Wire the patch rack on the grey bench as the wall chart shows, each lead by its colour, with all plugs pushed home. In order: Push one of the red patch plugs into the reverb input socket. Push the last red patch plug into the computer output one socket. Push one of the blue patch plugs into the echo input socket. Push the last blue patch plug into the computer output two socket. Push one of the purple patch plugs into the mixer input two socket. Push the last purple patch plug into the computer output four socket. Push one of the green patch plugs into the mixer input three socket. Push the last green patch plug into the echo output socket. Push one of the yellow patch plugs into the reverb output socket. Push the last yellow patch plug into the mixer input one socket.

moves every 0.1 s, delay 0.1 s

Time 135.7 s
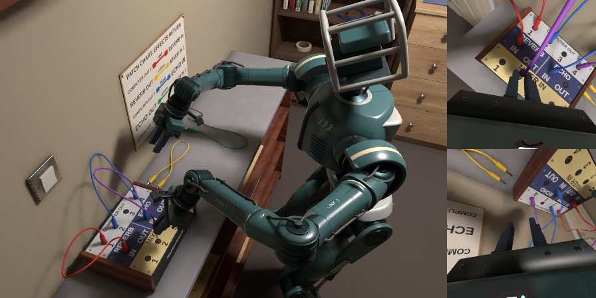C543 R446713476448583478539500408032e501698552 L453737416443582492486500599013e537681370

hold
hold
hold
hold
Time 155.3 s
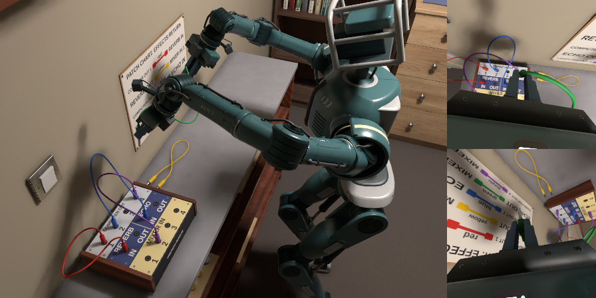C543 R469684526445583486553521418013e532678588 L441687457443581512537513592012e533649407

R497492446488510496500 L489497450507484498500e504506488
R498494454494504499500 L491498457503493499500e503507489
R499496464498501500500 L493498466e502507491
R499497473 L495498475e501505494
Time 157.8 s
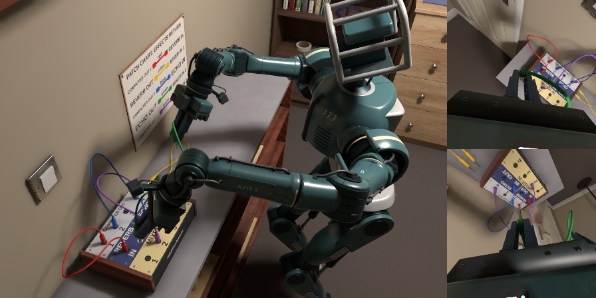C543 R468680450456583465562500421013e507672532 L454685379443582492486501599012e558654377

hold
R493515503 L493514503
R486531506 L487529505
R479545508 L481541507
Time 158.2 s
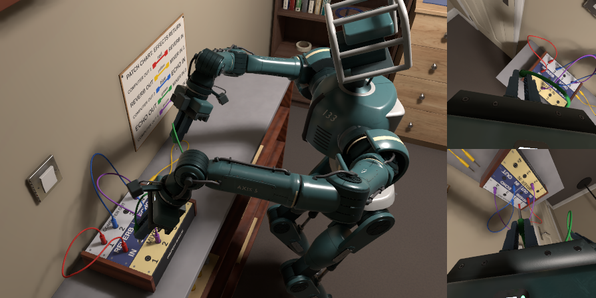C543 R466684451456583465562500422013e506677534 L452689379443582492486500599012e556656377

R477551509 L479544508e483514505
R477554507 L481541508e482513507
R477555506499500501500 L484536506e486517504
R477554501 L487529505e488519502
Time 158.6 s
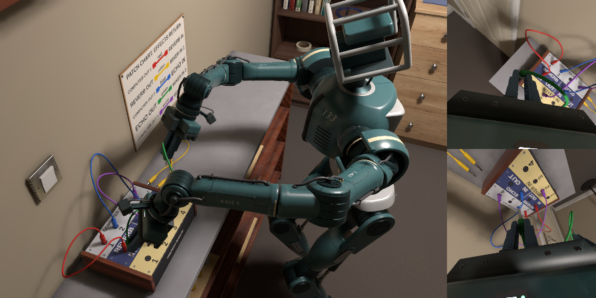C543 R457703454456583465562500422013e504687538 L445705382444582492486500599012e550661379

R478553496 L490523504
R482547492 L494512502
R487540491 L498504500
R492532494
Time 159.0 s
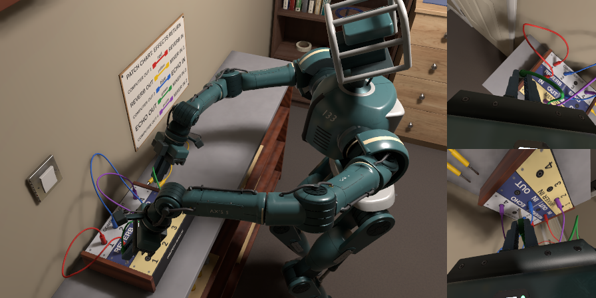C543 R448725453456582464562500422013e505699538 L440715383444582492486500599012e546667380

R497526497e501509497
R499515499
hold
hold
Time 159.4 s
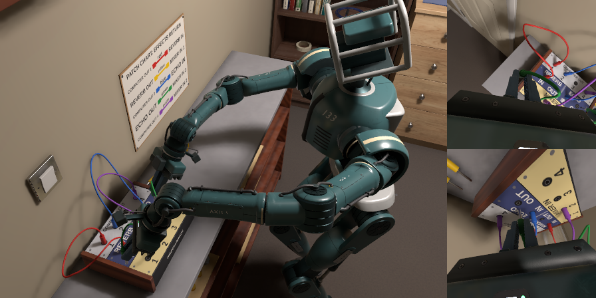C543 R446736451455582464562500422013e506703536 L440715383443582492486500599012e546667380

hold
R501502501
R501506501
R500507500
R500506500
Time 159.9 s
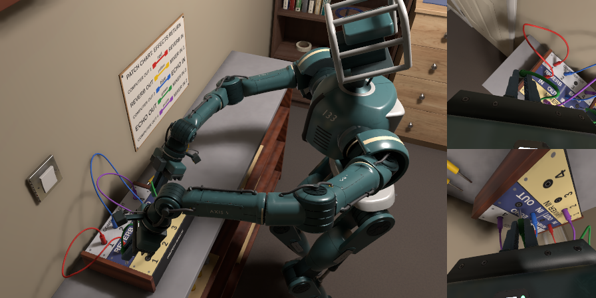C543 R446737451455582464562500421013e506704536 L440715383443582492486500599012e546667380

R501506500
R500507500
R500507500
R500506500
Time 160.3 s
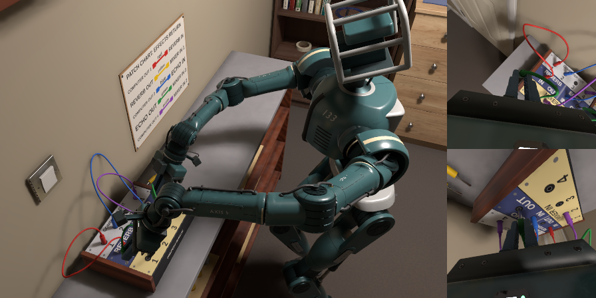C543 R446740451455582464562500421013e506705537 L440715383443582492486500599012e546667380

R500505501
hold
hold
hold
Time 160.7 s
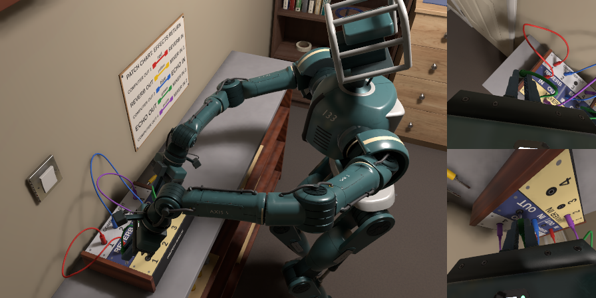C543 R446742451455582464562499422013e506706537 L440715383443582492486500599012e546667380

R501506500
R501511501
R501515501
R500517501
R500517501
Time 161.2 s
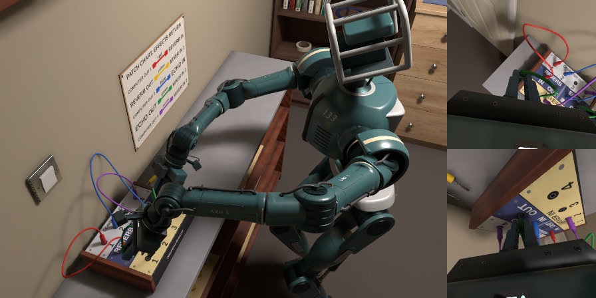C543 R446745451454581464562500422013e506708537 L441715383443582492486500599012e546667380

R500519501502500498500 L499501500501500500500
R500515501
hold
hold
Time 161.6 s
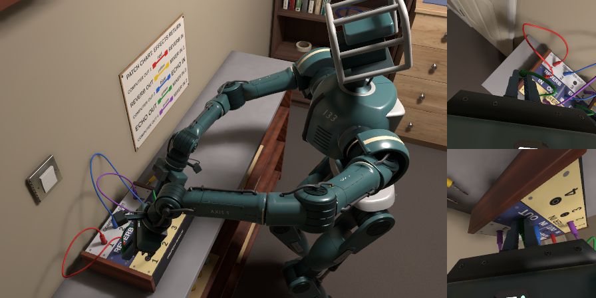C543 R446747451454581464562500422013e507709537 L441715383443582492486500599012e546667380

hold
R500506501
R500502501
R500499501
R500497501
hold
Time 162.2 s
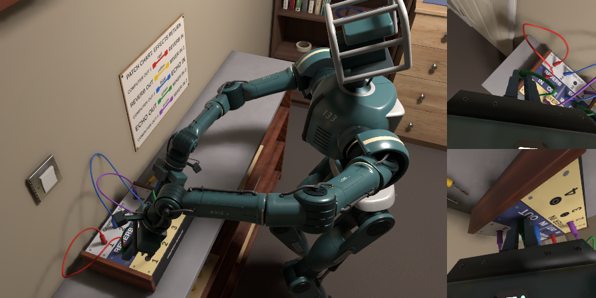C543 R446747451455582464562500422013e507709537 L440715383443582492486500599012e546667380

hold
R500500500500500500500
hold
hold
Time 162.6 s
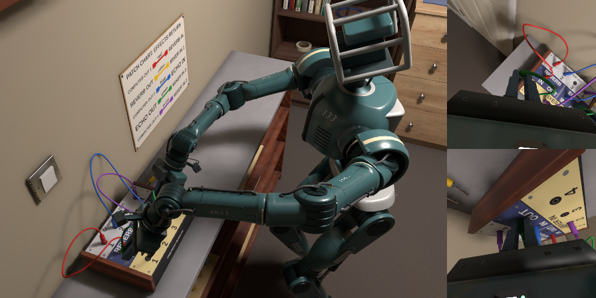C543 R446747451455582464562500422013e507709536 L441715383443582492486500599012e546667380

hold
R500500501500500500519
hold
hold
hold
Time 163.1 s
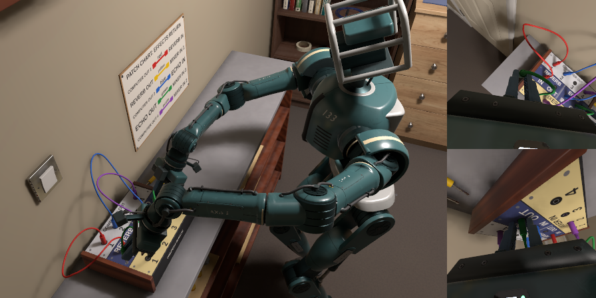C543 R446747451455582464562500422027e507709537 L440715383443582492486500599012e546667380

R503494501
R509481507
R516469513 L503500506
R520461517 L510500519
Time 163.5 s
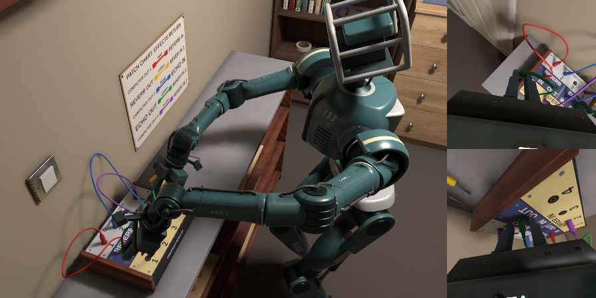C543 R448744452455582464562500422032e506708539 L440715383443582492486499599012e546667380

R522457520 L517499533
R521456524 L523499543
R517459526501501499500e498480523 L526500549
R511467527 L528501552
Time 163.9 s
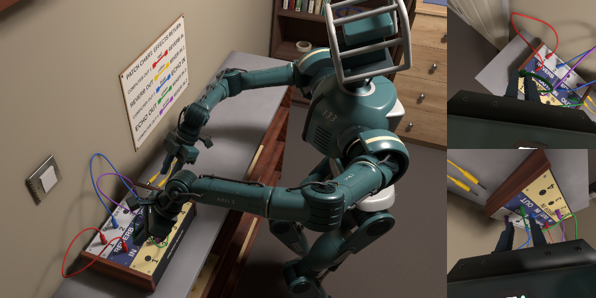C543 R457726461455582464562500422032e505702549 L447715396443582492486500599012e550663378

R507475526 L528501553500500500500e501491504
R504481523 L526503554e497491508
R502486517 L521510550
L511523541
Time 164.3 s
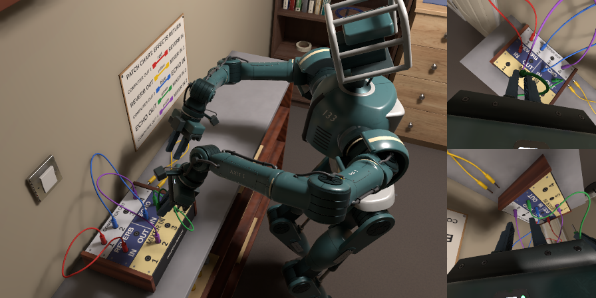C543 R460714472455582465562500421032e505697558 L459715418443582491486500599012e551658380

R500498502 L500534529
R499501500500500500500 L490539513
L488536502e485514508
L492530499
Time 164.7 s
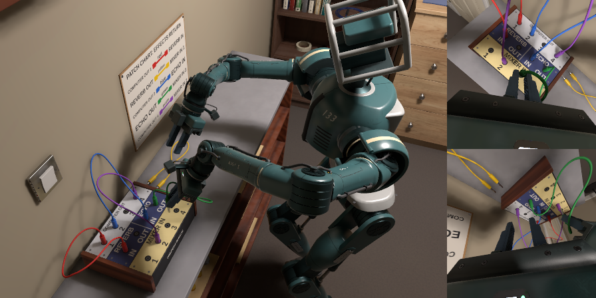C543 R461713474455582465562500421032e505696560 L460728431443582491485501599012e543661386

L497521499
L499511499
hold
hold
